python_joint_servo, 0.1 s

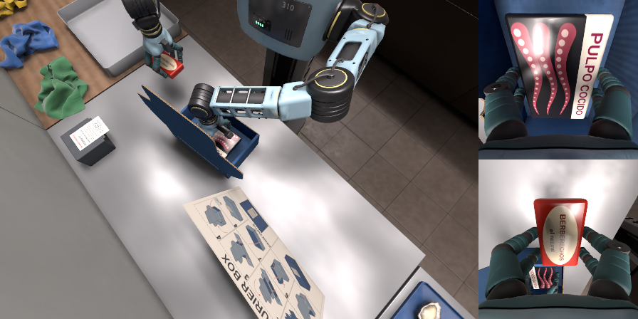R joints 122 70 -109 126 -75 93 60, 377 -255 972, 0 0 -100, -100 10 0, 56, tips 19 -33 131, 19 39 131, -19 39 131, -19 -34 131. L joints 102 9 -110 83 -76 73 64, 470 -12 860, 0 0 -100, 100 -10 0, 109, tips 19 63 131, 19 -62 131, -19 -63 132, -19 63 131. Torso joints 628. Base. Camera 680 253 1577, -24 -19 -95, -55 83 -2
right.servo_j([2.131, 1.228, -1.904, 2.206, -1.313, 1.619, 1.053])
right.gripper.move(0.056)
right.move_thumb(0.019, -0.033, 0.131)
right.move_index(0.019, 0.039, 0.131)
right.move_middle(-0.019, 0.039, 0.131)
right.move_ring(-0.019, -0.034, 0.131)
left.servo_j([1.777, 0.164, -1.928, 1.456, -1.322, 1.282, 1.124])
left.gripper.move(0.109)
left.move_thumb(0.019, 0.063, 0.131)
left.move_index(0.019, -0.062, 0.131)
left.move_middle(-0.019, -0.063, 0.132)
left.move_ring(-0.019, 0.063, 0.131)
torso.move(0.628)
base.move(0.000, 0.000, 0.000)

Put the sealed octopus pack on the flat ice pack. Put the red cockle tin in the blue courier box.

right.servo_j([2.132, 1.229, -1.903, 2.207, -1.313, 1.620, 1.054])
right.gripper.move(0.042)
right.move_thumb(0.019, -0.020, 0.128)
right.move_index(0.019, 0.017, 0.128)
right.move_middle(-0.019, 0.017, 0.128)
right.move_ring(-0.019, -0.013, 0.126)
left.servo_j([1.847, 0.168, -1.871, 1.448, -1.266, 1.365, 1.112])
left.gripper.move(0.112)
left.move_thumb(0.019, 0.067, 0.130)
left.move_index(0.019, -0.066, 0.130)
left.move_middle(-0.019, -0.067, 0.131)
left.move_ring(-0.019, 0.067, 0.130)
